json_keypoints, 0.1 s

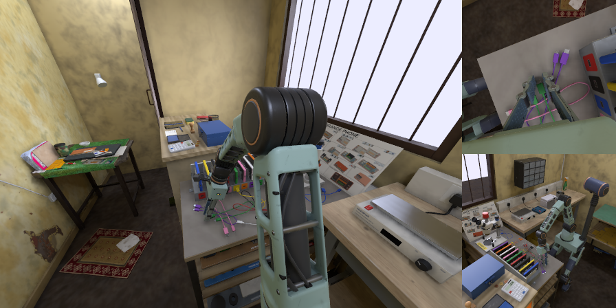R 477 60 846, 3 30 -95, 100 -8 1, 20. Base. Camera 6 106 1391, 83 -27 -48, -31 -95 0
{"arm": {"points": [473.7, 23.0, 960.4, 457.0, 61.1, 846.0, 497.1, 58.0, 846.2]}, "base": [0.0, 0.0, 0.000]}

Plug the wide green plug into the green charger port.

{"arm": {"points": [478.5, 23.9, 958.3, 456.3, 59.9, 844.2, 496.5, 61.8, 844.1]}, "base": [0.3, 0.0, 0.001]}
